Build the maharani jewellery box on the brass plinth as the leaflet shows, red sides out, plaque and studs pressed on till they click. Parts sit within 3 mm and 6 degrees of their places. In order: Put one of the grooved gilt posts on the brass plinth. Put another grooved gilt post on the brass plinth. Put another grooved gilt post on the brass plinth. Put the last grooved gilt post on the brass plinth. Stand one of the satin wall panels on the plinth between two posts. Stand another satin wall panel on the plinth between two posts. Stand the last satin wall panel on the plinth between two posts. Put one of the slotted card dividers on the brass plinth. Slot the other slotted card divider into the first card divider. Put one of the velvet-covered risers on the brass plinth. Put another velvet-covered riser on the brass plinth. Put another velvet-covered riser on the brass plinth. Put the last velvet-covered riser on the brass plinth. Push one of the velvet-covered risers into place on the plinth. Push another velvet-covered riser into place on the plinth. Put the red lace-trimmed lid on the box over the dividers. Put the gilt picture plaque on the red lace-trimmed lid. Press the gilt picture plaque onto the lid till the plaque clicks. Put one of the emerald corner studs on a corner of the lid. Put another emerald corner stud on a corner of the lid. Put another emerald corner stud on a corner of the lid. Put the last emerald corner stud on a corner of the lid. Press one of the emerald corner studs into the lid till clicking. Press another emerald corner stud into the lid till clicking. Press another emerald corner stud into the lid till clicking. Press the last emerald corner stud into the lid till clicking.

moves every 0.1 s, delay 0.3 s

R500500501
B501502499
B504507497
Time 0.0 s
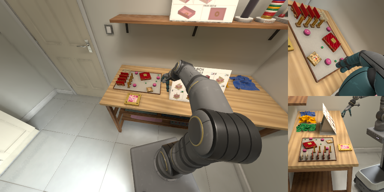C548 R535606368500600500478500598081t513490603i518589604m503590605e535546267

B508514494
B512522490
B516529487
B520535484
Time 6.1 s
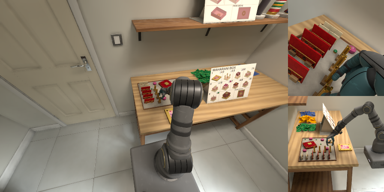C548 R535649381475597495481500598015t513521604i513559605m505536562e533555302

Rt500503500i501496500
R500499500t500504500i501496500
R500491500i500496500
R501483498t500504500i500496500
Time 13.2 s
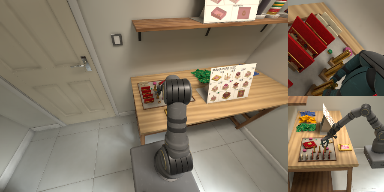C548 R532652393500600500481500598004t513526605i513550606m505536562e528558307

R511477492m500500497
R523478482t500511497i501491497
R538486471t501510497m500500497
R548493463i501490497
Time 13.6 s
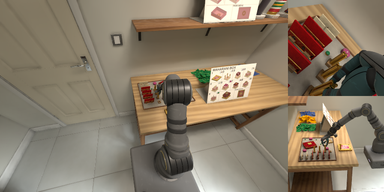C548 R533648393500600500481500598003t513527605i514548606m505536561e527557305

R554499458
R555502457m500500497
R553504459
R549505462
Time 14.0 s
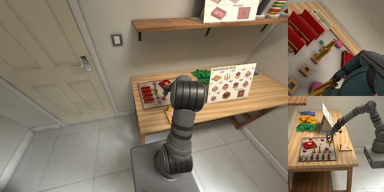C548 R549644380500600501481499598002t513528604i513549606m505536558e534551295

R539504470m500500498
R528503478
R515502489
Rm500501499
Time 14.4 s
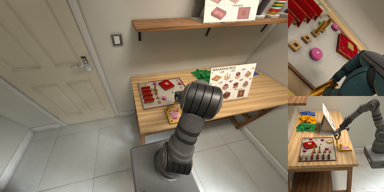C548 R566645367500600501481499598002t513528604i513548606m506536555e538550291

R502500500
hold
hold
R502502503493500505500
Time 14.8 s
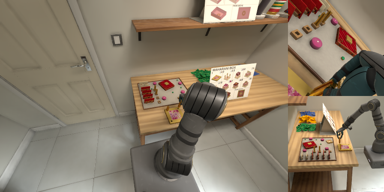C548 R571646362500600500481500598003t513528604i513548606m506537553e540550290

R503505506486501510500
R504507507483502512500
R504507505485502511500
R503506503490501508500
R502506502494501505500
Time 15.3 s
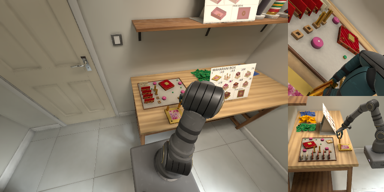C548 R572647363492599490481508598003t513528604i513548606m506537553e541553297

R503505504
R504504506e500506510
R505504509
R505505508501500499500
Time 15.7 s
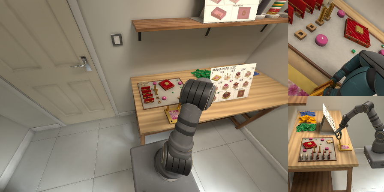C548 R572649364483596478481518597003t513528604i513548606m506537553e543556302

R500504502505500496500
R496502495510500493500
R492501490514500491500
R492502488514500491500
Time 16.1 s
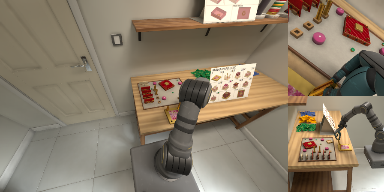C548 R574651366483596478482519597003t513528604i513548606m506537553e543559306

R493504489513500491500
R495505492510500493500
R497503495506500495500
hold
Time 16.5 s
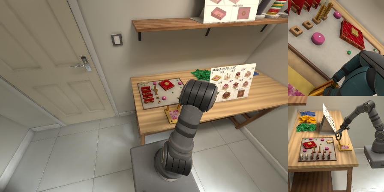C548 R572651364492599493483506598003t513528604i513549606m506537553e542554299

hold
hold
R500501501t501507499i501492498
Rt500502499i500497499
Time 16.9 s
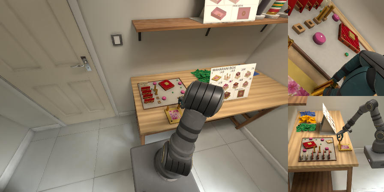C548 R571653362499600502483498599003t513528604i513549606m506537553e542552294

Rt500499500i500501500
Rt500499500
R500500500t500498500i500502500
R500497500t500498500i500502500
R500489500t500494500i499507500m500500501
R499480502500500501500t500491500i499511499m500499504
R491473511500500502500t500494500i499509499m500499503
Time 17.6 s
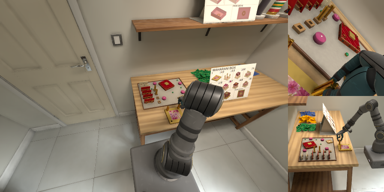C548 R571653362499600502483498599006t513526605i513550606m506537553e542552294

R481472522499499504500m500499506
R468478535498499505500i500501500m500500505
R460485544498499507500m500500505
R454492549498500508500m500500502
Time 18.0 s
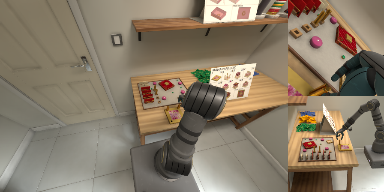C548 R569645364498600502483498599018t512518605i512560605m506536556e539550291

R453496551498500509500m500500502
R452501551498499509500
R453505551498499509500
R454509549499499508500
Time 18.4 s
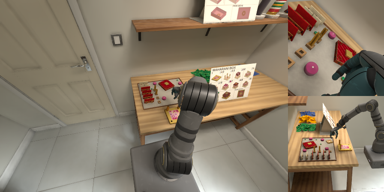C548 R555640380489599499482499598018t512518605i512561605m506536561e536553298

R459511544499500507500
R470515532499500505500
R482517520500500504500
R492513509
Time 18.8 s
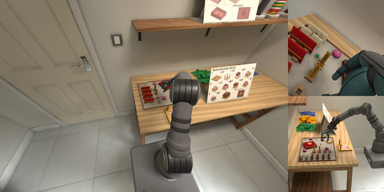C548 R537642398479598496481500598018t512518605i512561605m506536562e533562311

hold
hold
hold
hold
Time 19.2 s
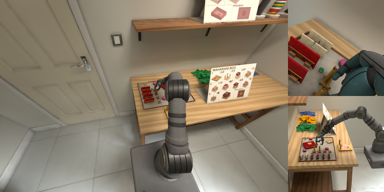C548 R531647405475597495481500598018t512518605i512561605m506536563e533566315

hold
R501499501
hold
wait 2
R500507499t500503500i500497500
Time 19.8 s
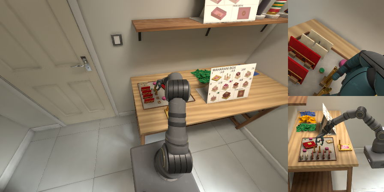C548 R531647406474597495481500598018t512518605i512561605m506536563e533566316

R500514499499501500500t500505500i500495500
R501516499t500505500i500495500
R501512500t500505500i500494500
Rt500504500i500494500
R500502500t500504500i501494500
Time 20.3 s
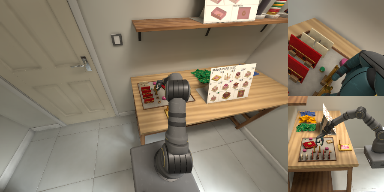C548 R530650405474597495482500598014t512521605i512558605m506536563e533567317

Rt500504500i501494500
R500498500t500504500i501494500
R500491500t500501500i500498500
R501483498t501505499i501495498m500500499
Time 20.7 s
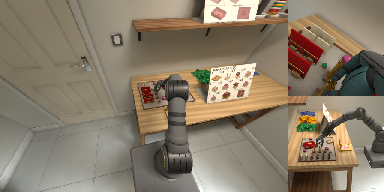C548 R531652405474597495482501598006t513525605i513552606m506536563e533568317

R508477488t501509497i501492496m500500497e497486486
R517476475i501492497
R527475463t501510497i501491497m500500497
R533475454m500500497
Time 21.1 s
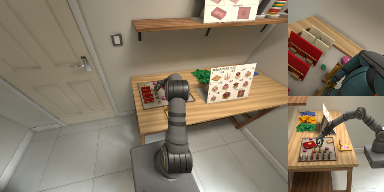C548 R531649405474597495482500598004t513526605i513549606m506536562e533565315

R536476450500499500500
R537478448m500500497
R538483447
R538488445
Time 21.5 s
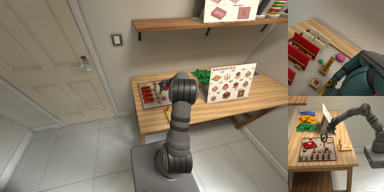C548 R540640391474597495482500598003t513527604i513549605m506536558e535556303

R539495444m500500497
R539500445
R539509446
R538516447
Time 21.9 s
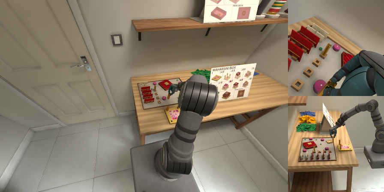C548 R552634374475597496482499598002t513527604i513548605m506536556e538551292

R535523451m500501499
R530525457
R523523468
R516518477t500507498i501493498
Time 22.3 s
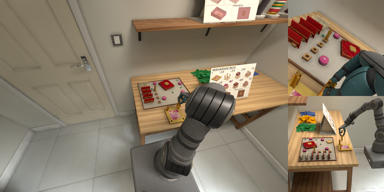C548 R568637351474597496482499598003t513527604i513548605m506537554e541548284

R509510488t500505499i501495499m500500501
Rm500500502
Rm500499503
hold
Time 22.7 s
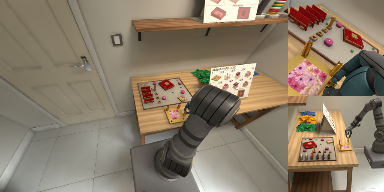C548 R576645340474597495482500598003t513527604i513549605m506538553e545550287

hold
hold
R500500501
hold
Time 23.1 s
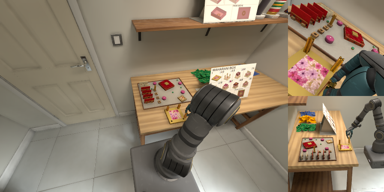C548 R576646339475597495481500598003t512527605i514549606m506537556e545550287

hold
R501503504493501506500t501505499m500500501
R503506507486503511500
R504507508483504513500
R504506506485505512500
R503506504490504508500
R502506503494502505500
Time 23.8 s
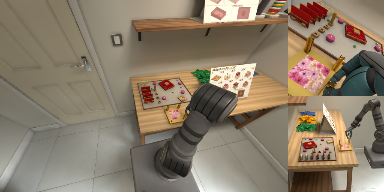C548 R577647340468594488483506598003t513527605i514549606m506536556e547552291

R502506504
R504504506
R505504508
R505504508501500499500
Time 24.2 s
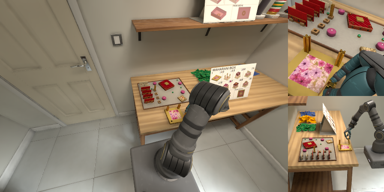C548 R577649341456587476486520597003t513527605i514549606m506537557e550556299

R501504502505500497500
R496502495510500494500
R492502489513501491500
R491502488514501490500
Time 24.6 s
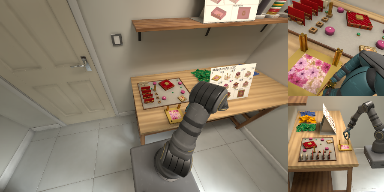C548 R579650343456587476485520597003t513527605i514549606m506537557e551558301

R493504490513500491500
R495504493511500493500t501507498i501494498
R497503496507500496500t501506498m500500499
R499501498503500498500i500496499
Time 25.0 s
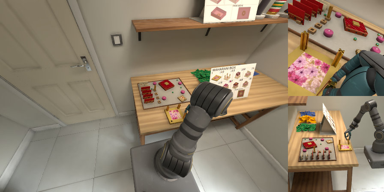C548 R577651341466594491488505599003t513527605i514549606m506537557e549553293

R499501500m499500500
Rt501505499
Ri501494498m500500501
Ri501495498
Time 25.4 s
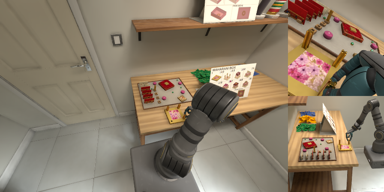C548 R576652339471596499487497599003t513527604i513549606m506537556e548552291

Rt500502500i500499500
R500501501t500500499i500501501m500500499
Rt500499499i500502500
R500500501t500498500i500502500
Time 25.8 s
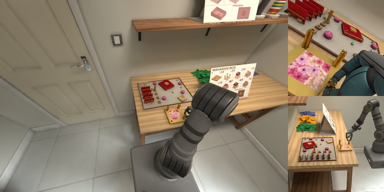C548 R576652339471596499487497599003t513527605i513548605m506537557e548552291

Rt500498500i499503499
R500497500t500495500i499507499m500500501
R500490500t500492500i499510499m500499503
R499481502t500494500i500508500
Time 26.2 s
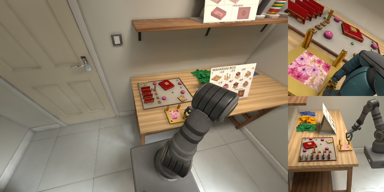C548 R576653339471596499487497599006t513525604i513551606m506537556e548552291

R494473510500500499500m500499503
R487471521500499498500m500501504
R477477536500499496500
R470484548500499495500
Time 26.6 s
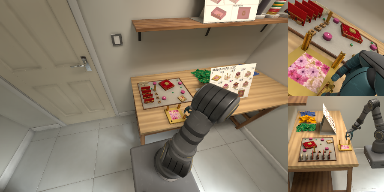C548 R576649339471596499487497599016t513519604i512560605m506536558e547551289

R465490555500499494500
R464492557501499494500
R463494557501499494500
R463495557501499494500
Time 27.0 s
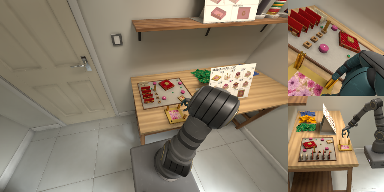C548 R569641351475597498486498599018t513518604i513561605m506537562e542549285

R463497557501499494500
R464500558501499494500e485513531
R464503558501499494500
R464505557501498494500
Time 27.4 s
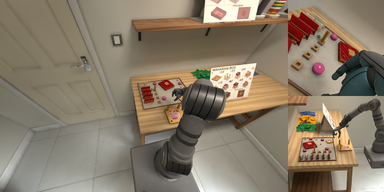C548 R555638374484599498484499599018t513518604i513561605m506537562e537551293

R464507557502498494500
R465509556502499494500
R467511553501499494500
R470513548501499495500
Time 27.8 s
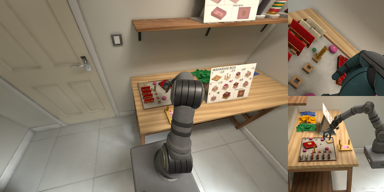C548 R542639395491600498482500598018t513518604i513561605m506537562e531558306

R478516535501499496500
R487517522
R496513510
hold
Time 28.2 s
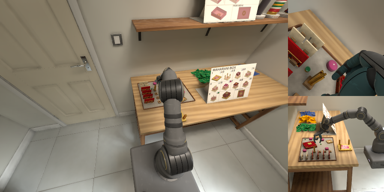C548 R531642412498600499481501598018t513518604i513561605m506537562e526567316

R501501500
hold
hold
R500500500
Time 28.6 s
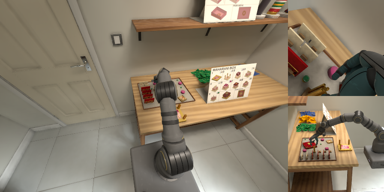C548 R528647418500600500481500598018t513518604i513561605m506537562e524573320

hold
R500504500t500505500i500495500
R501510499500501499500
R501514499i500494500
R500513499t500504500i500494500
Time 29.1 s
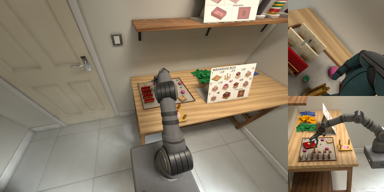C548 R528647418500600500481500598017t513519604i513560605m506537562e524573320

R500509500t500504500i500494500
Ri500494500
R501501500t500503500i501494500
Rt500504500i501494500
